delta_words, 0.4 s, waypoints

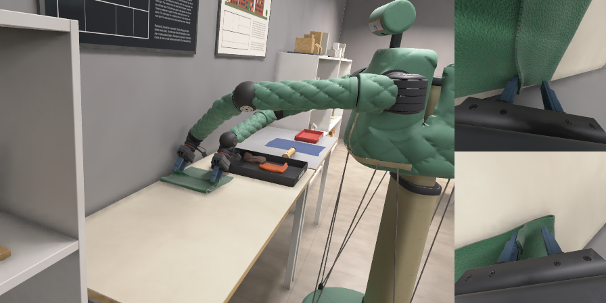R -9 583 1508, -23 82 -53, -36 -58 -74, 45. L -198 582 1607, -37 80 -47, -31 -58 -75, 45. Base. Camera 618, 2 28 96, 100 -8 0

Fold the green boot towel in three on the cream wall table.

R right 26 up 50 away 56 tipaway 22 tipright 10 L right 27 up 49 away 56 tipaway 22 cw 2 tipright 10 B500500500
